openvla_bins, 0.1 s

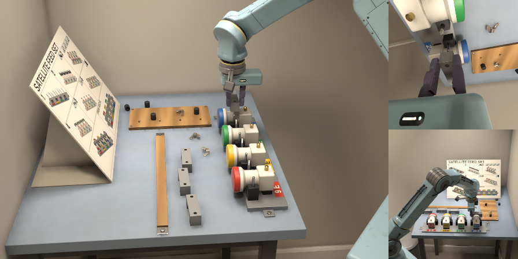R 98 -75 1298, 0 87 50, -100 4 -6, 23. Base. Camera 692, -1 -87 -49

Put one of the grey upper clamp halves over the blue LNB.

128 130 129 128 128 128 47 128 128 128
